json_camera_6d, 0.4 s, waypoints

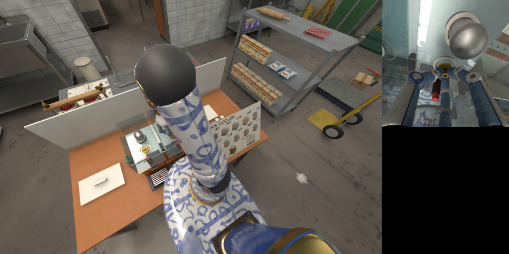R -100 30 704, 20 67 72, 93 -37 8, 9, tips 0 -12 147, 11 6 146, -12 6 147. Base. Camera 879, 0 -55 -84
{"arm": {"position": [-0.100, 0.030, 0.704], "rotation": [-0.319, -0.648, 0.692, 0.927, -0.365, 0.085], "gripper": 0.009, "thumb": [0.000, -0.012, 0.147], "index": [0.011, 0.006, 0.146], "middle": [-0.012, 0.006, 0.147]}, "base": [0.000, 0.000, 0.000]}

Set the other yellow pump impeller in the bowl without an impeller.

{"arm": {"position": [-0.099, 0.036, 0.709], "rotation": [-0.330, -0.746, 0.579, 0.936, -0.340, 0.095], "gripper": 0.000, "thumb": [0.000, -0.003, 0.142], "index": [0.000, 0.001, 0.140], "middle": [0.000, -0.001, 0.140]}, "base": [0.000, 0.000, 0.000]}
